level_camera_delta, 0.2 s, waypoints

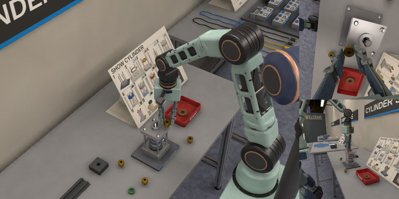R 60 1102 1093, 1 100 0, -99 1 11, 26. Camera 1289, -1 67 74, 100 1 0

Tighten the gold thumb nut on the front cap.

R500500500500500500489
